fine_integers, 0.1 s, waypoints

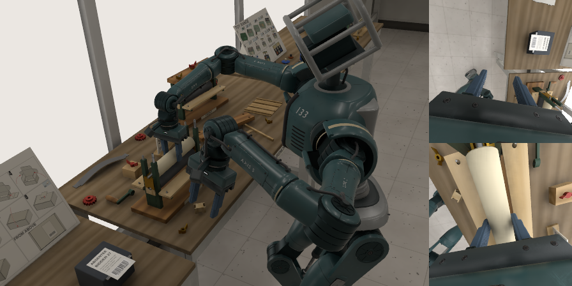R 525 -157 151, 0 -1 -100, 86 -50 0, 45. L 395 318 307, 24 0 -97, 75 -64 19, 58. Base. Camera 329 1167 986, 3 -86 -51, -100 0 -5
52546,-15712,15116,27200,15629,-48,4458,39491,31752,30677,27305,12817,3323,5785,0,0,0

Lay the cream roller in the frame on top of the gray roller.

52624,-15631,15126,27152,15635,-127,5677,39513,31811,30696,27301,12816,3325,5785,23,19,4
